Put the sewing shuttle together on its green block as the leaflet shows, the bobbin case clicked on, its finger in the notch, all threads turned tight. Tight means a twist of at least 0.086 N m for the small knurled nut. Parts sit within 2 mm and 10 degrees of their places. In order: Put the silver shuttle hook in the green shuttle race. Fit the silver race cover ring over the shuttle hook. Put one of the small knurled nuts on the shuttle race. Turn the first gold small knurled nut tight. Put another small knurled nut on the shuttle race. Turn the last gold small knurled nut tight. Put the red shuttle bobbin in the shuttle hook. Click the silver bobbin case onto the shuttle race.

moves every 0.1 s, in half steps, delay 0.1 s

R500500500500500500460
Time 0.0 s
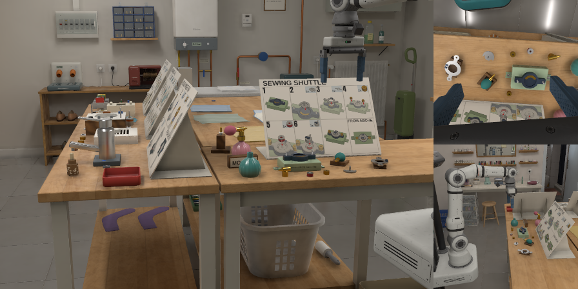C513 R594541644501600500405501470110e653479571

R503508501500494500460
R504522504501486502460
R509540509501470502460
R513558513500454500460
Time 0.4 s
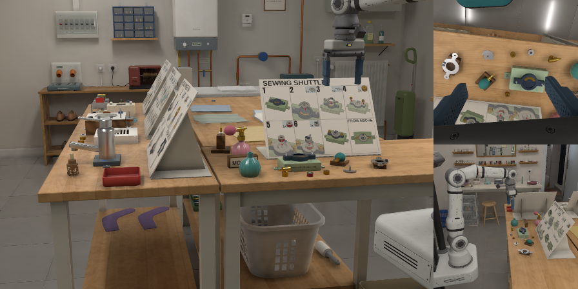C513 R595544644500600500407500463094e653479571

R518576518500440500460
R519586520502428499460
R522590521502422499460
R519588520502420499460
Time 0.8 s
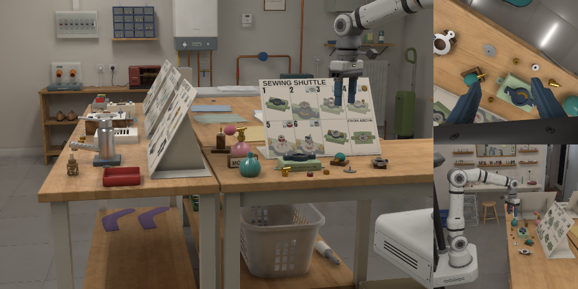C513 R599561648500600500434500424058e652479573

R519588520500420500500
R521588519500420500500
R521588519502420499500
R521590519502420499500
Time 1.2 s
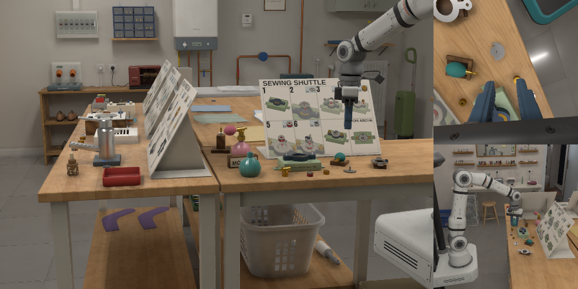C513 R604582652500600500495500400022e647481581

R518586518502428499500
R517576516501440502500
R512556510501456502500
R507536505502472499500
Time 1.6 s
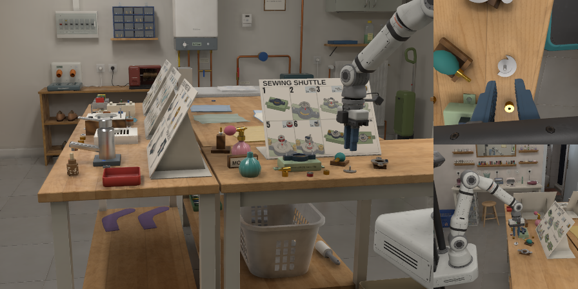C513 R607599655499600499539500408022e644483590

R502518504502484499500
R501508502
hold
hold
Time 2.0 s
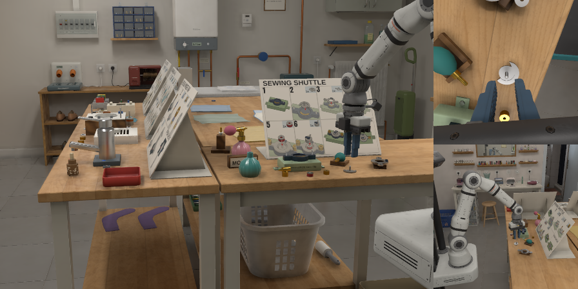C513 R608601656500600500546500411022e643484592

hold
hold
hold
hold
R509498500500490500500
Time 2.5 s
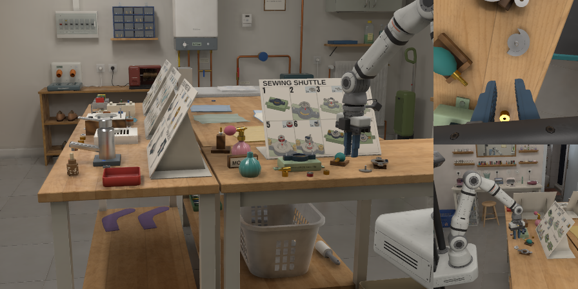C513 R608601656500600500545500411022e643484592

R521496501500478500500
R533492504500460500500
R540490504500448500500
R545494504502444499500
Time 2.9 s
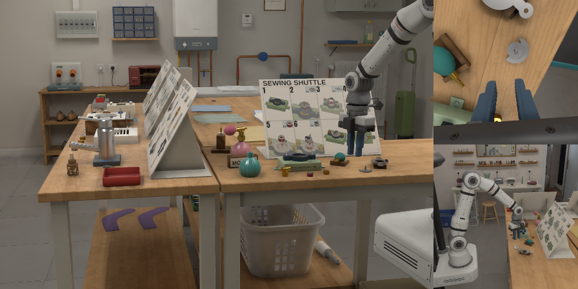C513 R613600656500600500563500423022e646483590

R542500504502448499500
R529506504499460498500
R513508503499474498500
R503508501
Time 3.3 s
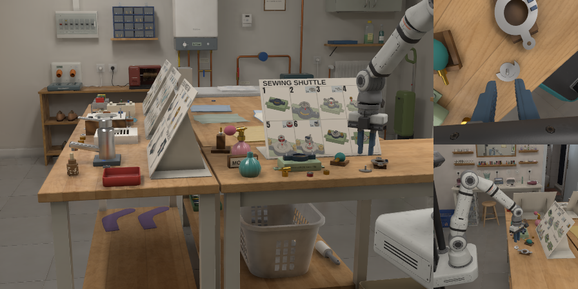C513 R620600657500600500584500446022e648482590

R502504499
R502500499500500500500
hold
R500500500
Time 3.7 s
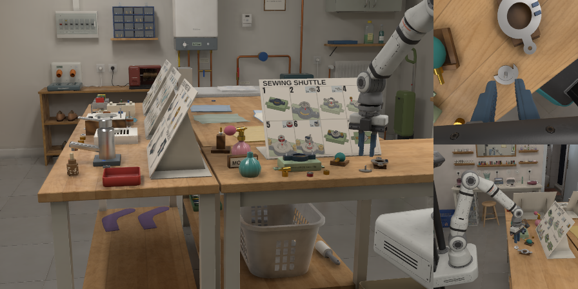C513 R620601657500600500587500451022e648483590

hold
R500502500
R500514500
R500530500
R500538500
R499536498
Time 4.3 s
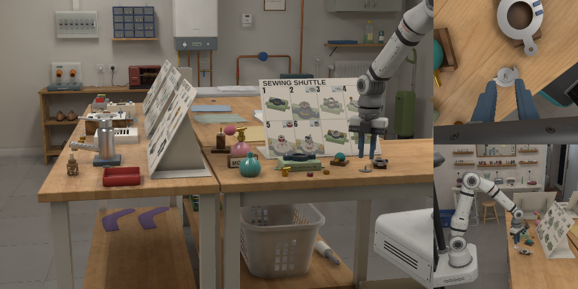C513 R620606657500600500587500451022e646484594

R499532498
R500526500
R500514500
hold
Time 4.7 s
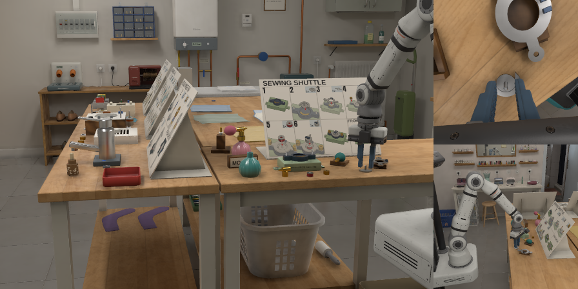C513 R620612657500600500587500451022e645485597

hold
R502500499500500500477
hold
R500500500
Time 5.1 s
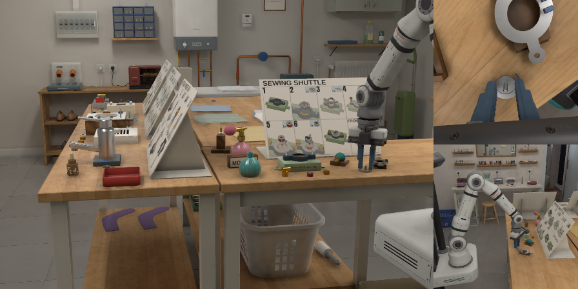C513 R620612657500600500587500451022e645485597

hold
hold
hold
hold
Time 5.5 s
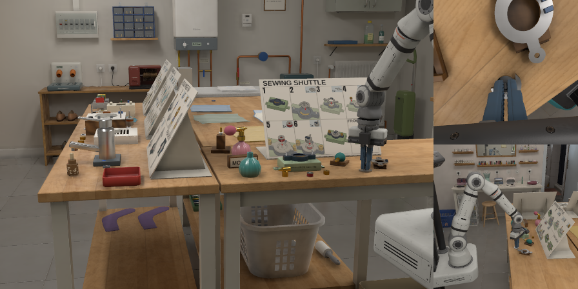C513 R620612657500600500587500451004e645485597

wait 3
R500484500500508500500
R500466500500520500500
R496448500501544502500
R489438501500566500500
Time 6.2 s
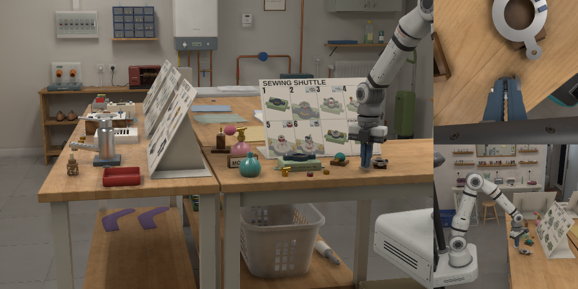C513 R620608657500600500581500442004e646484593

R481436503500578500500
R475438504498582501500
R465446506498584501500
R457454508498584501500
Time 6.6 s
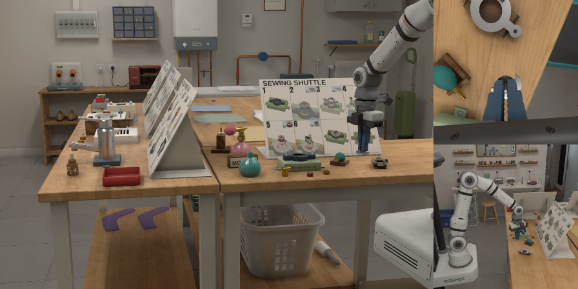C513 R616594658500600500536500407004e648482587

R448466508500586500500
R445474510500586500500
R442484509498586501500
R440490510499586503500
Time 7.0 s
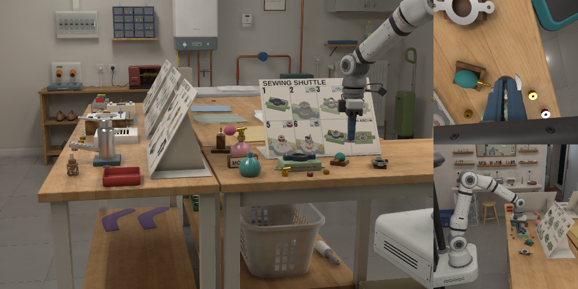C513 R606588660501600500482500402004e645482588

R440494510501586502500
R440498510501584502500
R438502511498584501500
R437504514498586501500
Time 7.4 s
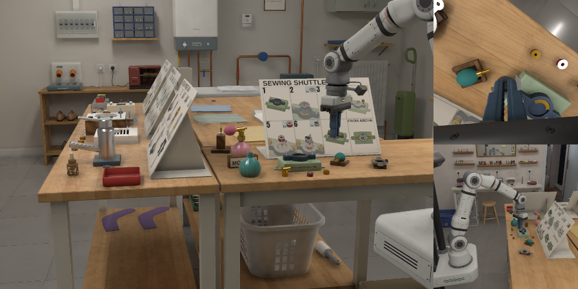C513 R592587662500600500422500437004e638485594

R437508512499586503500
R436512510501584502500
R440522510500580500500
R449530510500572500500
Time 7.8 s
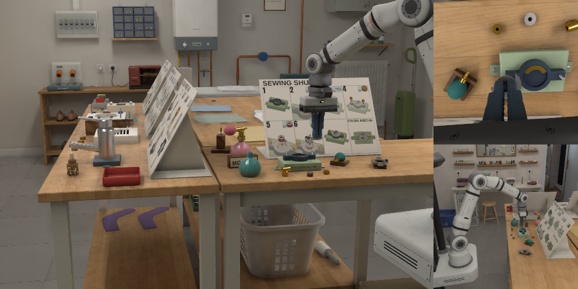C513 R578589665500600500400500495004e629490599

R468528507501554502500
R486520503501536502500
R497512499501518502500
R500506500
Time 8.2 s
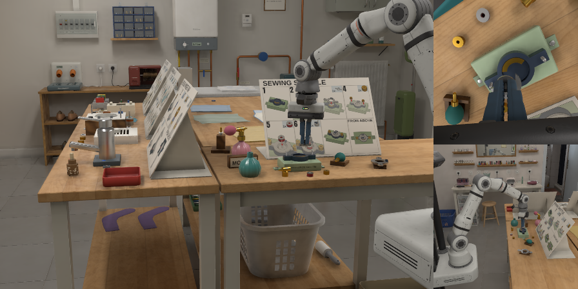C513 R572594666500600500405500530004e626492602

hold
R500500500
hold
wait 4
R488494499500502500500
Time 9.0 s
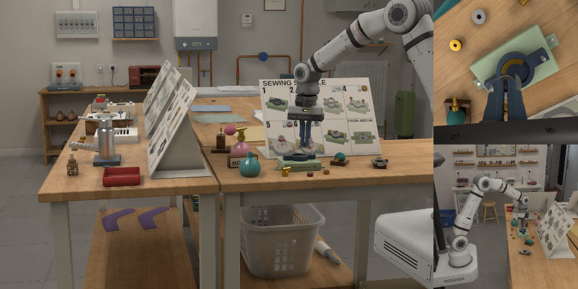C513 R572595666500600500405500531004e626492602

R478492500
R479502499500504500500
R488512499
R496512500
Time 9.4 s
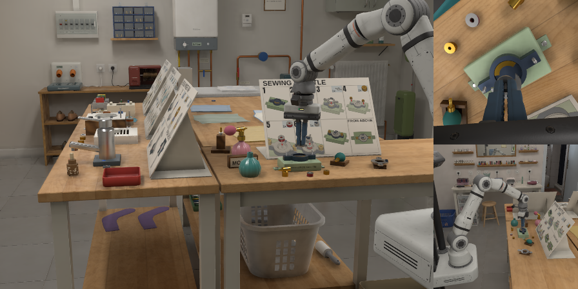C513 R569595666500600500405500533004e624493603

hold
hold
R500500500
hold
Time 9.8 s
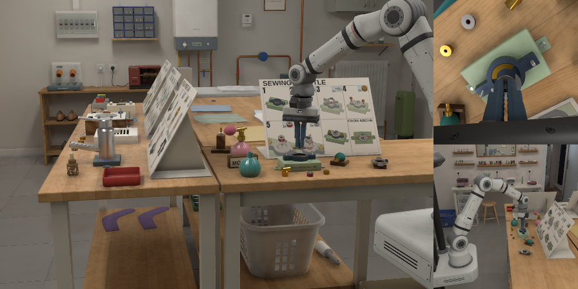C513 R568596666500600500405500533004e623494603

hold
R500508500
R500518500
R500522500
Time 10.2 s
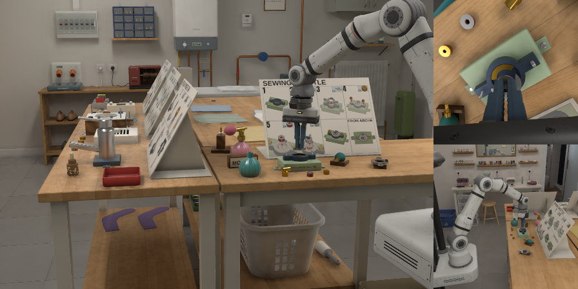C513 R568598666500600500405500533004e623494604

R500522500
R500520500
R500516500
R500508500
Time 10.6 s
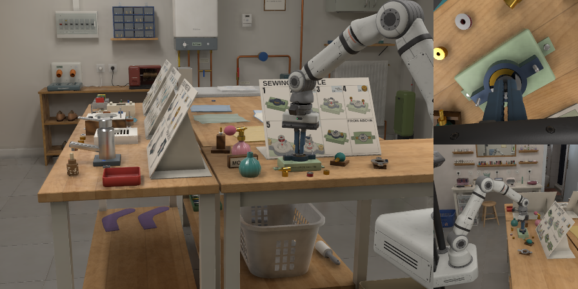C513 R568602666500600500405500533004e622495605

R500506500
hold
hold
R500502500500500500516
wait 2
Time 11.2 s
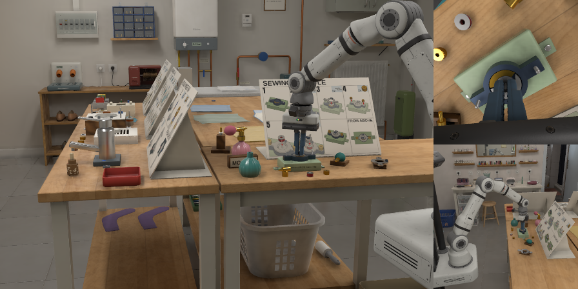C513 R568603666500600500405500533011e621496605

R500498500
hold
hold
hold
R500482500
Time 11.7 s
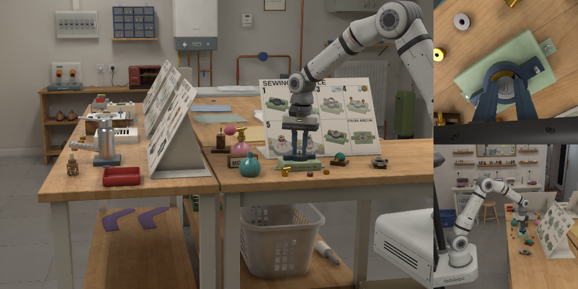C513 R568603666500600500405500533020e621496605

R504464500500500500540
R531454500500500500540
R563458504500498500540
R594468509500496500540
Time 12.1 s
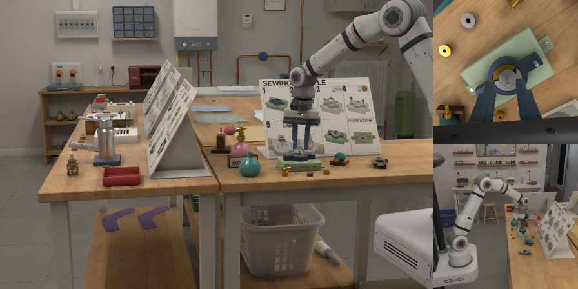C513 R572596666500600500405500533034e627492602

R613480511500496500532
R622490511499496498500
R625496509499494498500
R624502511
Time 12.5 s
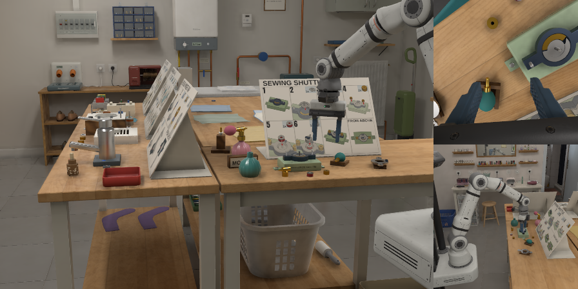C513 R596592668500600500404500529070e640486597

R624506511500496500500
R622516511501494497500
R617526511501494497500
R598540509
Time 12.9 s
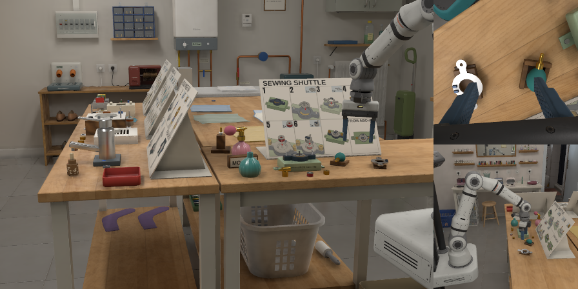C513 R619593670499600500404499526071e647484595

R573548508499498498500
R540544504
R517532503502498499500
R504518500502498499500
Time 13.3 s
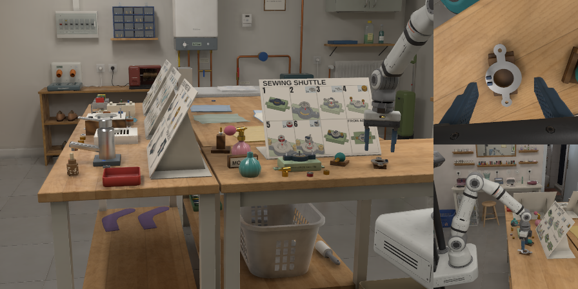C513 R636603671500600499403500524071e651486600

hold
R500502500
hold
hold
hold
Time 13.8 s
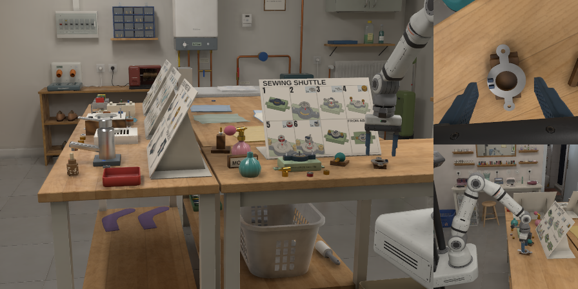C513 R636605671500600500403500524071e651486600

R499512503500498500500
R500524504
R500530504500498500500
R500524500
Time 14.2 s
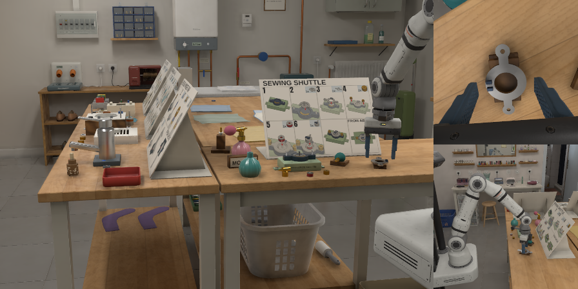C513 R636609672500600500403500522071e650487603

R499514498
hold
R500500500
R500500500500500500460
R500500500500500500460
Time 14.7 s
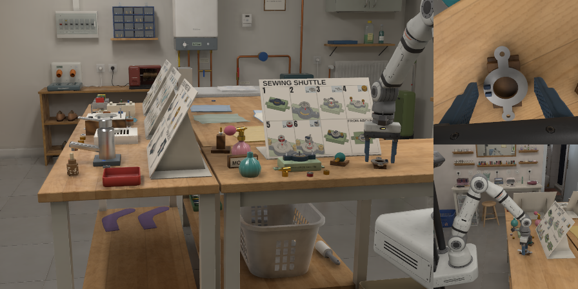C513 R636611672500600500402500522071e650488605

R500500500500500500460
R500498500500500500460
R500498500500500500460
R500500500500500500490
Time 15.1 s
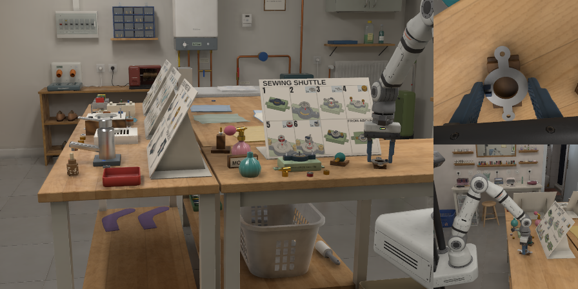C513 R636611672500600500402500522055e650488605

R502500499500500500490
R502500499500500500490
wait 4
R498484501500496500500
R496466500500490500500
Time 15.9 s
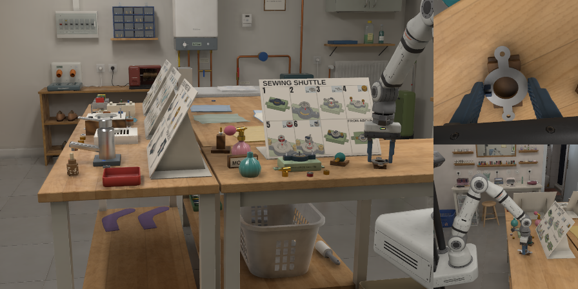C513 R636610672500600500402500522055e650487604

R485446496500474500500
R469434496500454500500
R439436495500438500500
R415448491500426500500
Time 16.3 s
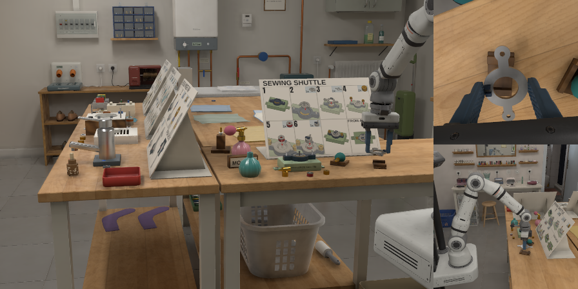C513 R631599671500600500400500497055e649485597

R402466491500420500500
R399478490500420500500
R399490490500420500500
R399496490500420500500
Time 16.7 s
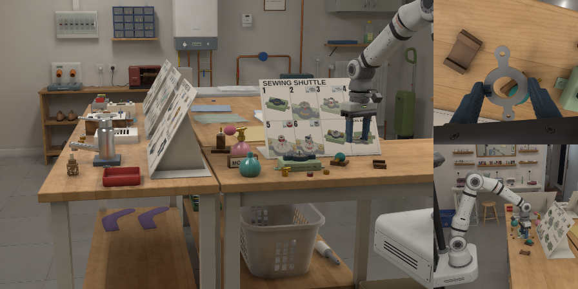C513 R610592670500600500418500442055e643485596

R397498491500420500500
R396500489500420500500
R396504489501420502500
R398510489499424503500
